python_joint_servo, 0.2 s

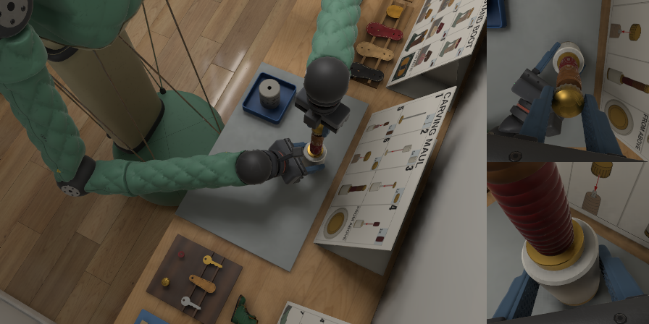R joints 3 18 -19 111 -136 56 -30, 692 -71 54, 52 64 -57, 77 -63 0, 59. L joints 61 20 -70 104 -116 104 153, 692 -71 240, 0 0 -100, 97 -22 0, 31. Torso joints 857. Camera 808 -527 1213, -23 29 -93, 89 45 -8
right.servo_j([0.045, 0.315, -0.338, 1.934, -2.370, 0.981, -0.528])
right.gripper.move(0.059)
left.servo_j([1.065, 0.351, -1.225, 1.818, -2.017, 1.818, 2.670])
left.gripper.move(0.031)
torso.move(0.857)

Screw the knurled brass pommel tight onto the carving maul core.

right.servo_j([0.045, 0.314, -0.339, 1.933, -2.370, 0.981, -0.528])
right.gripper.move(0.049)
left.servo_j([1.064, 0.353, -1.225, 1.818, -2.017, 1.817, 2.669])
left.gripper.move(0.000)
